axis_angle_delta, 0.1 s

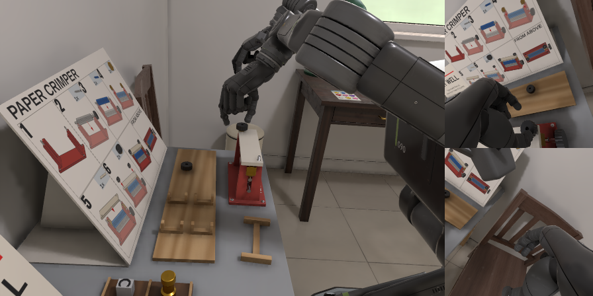R 432 -332 188, 0 0 -100, 100 1 0, 58, tips 15 10 124, 24 83 126, 6 83 125, -10 40 66, -21 39 60. L 478 -116 137, -2 0 -100, -93 -37 2, 23, tips 15 -21 124, 15 -74 126, 7 -43 74, -10 -40 66, -21 -40 59. Base. Camera 522 617 423, -2 -89 -45, -100 -1 7

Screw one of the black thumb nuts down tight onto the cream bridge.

right position: 0.0 0.1 0.1; gripper: 5.9; thumb: 0.0 0.0 0.0; index: 0.0 0.0 0.0; middle: 0.0 0.0 0.0; ring: 0.0 0.0 -0.1; little: 0.0 0.0 0.0
left position: 0.0 0.0 -1.4; gripper: 2.2; thumb: 0.0 0.0 0.1; index: 0.0 0.0 0.0; middle: 0.0 0.0 -0.1; ring: 0.0 -0.1 -0.1; little: 0.0 0.0 -0.1
base: 0.0 0.0 0.0
